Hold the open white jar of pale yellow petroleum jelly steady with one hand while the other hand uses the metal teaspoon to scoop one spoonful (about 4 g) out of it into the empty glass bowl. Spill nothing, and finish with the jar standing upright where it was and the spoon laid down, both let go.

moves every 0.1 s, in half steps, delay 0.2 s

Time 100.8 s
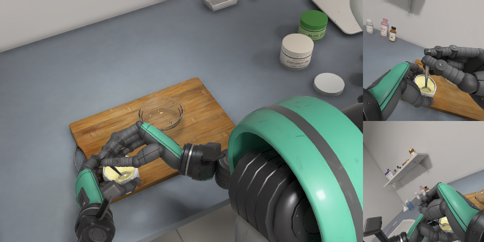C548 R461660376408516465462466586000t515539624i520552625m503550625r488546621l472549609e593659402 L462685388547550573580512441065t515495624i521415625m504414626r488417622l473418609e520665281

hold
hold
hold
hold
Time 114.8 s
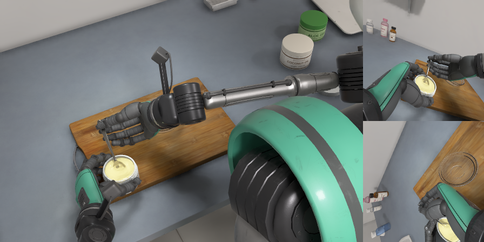C548 R453674407404526485509572569000t514539624i520552625m503550625r487547621l472549609e580644409 L462685388547550573580512441065t515495624i521415625m504414626r488417622l473418609e520665281

hold
hold
hold
hold
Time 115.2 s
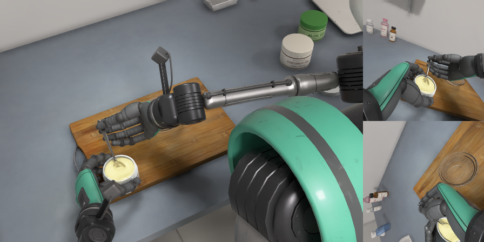C548 R453674407404526485509572569000t514539624i520552625m503550625r487547621l472549609e580644409 L462685388547550573580512441065t515495624i521415625m504414626r488417622l473418609e520665281

hold
hold
hold
hold
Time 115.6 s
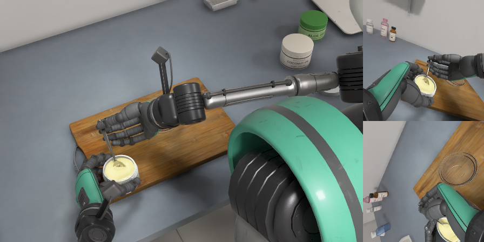C548 R453674407404526485509572569000t514539624i520552625m503550625r487547621l472549609e580644409 L462685388547550573580512441065t515495624i521415625m504414626r488417622l473418609e520665281

hold
hold
hold
hold
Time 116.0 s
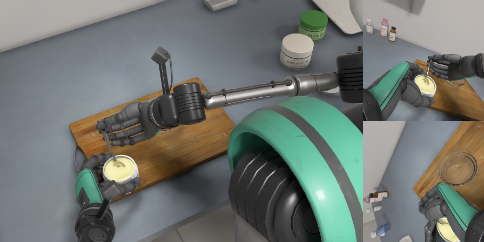C548 R453674407404526485509572569000t514539624i520552625m503550625r487547621l472549609e580644409 L462685388547550573580512441065t515495624i521415625m504414626r488417622l473418609e520665281

hold
hold
Rt501518492m501495497
hold
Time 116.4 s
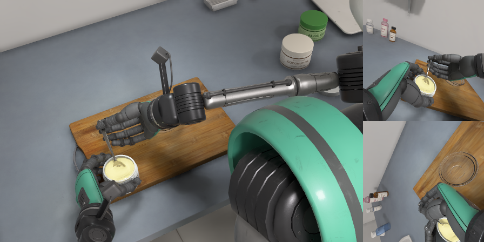C548 R453674407404526485509572569000t514539624i520552625m503550625r487547621l472549609e580644409 L462685388547550573580512441065t515495624i521415625m504414626r488417622l473418609e520665281

hold
hold
hold
hold
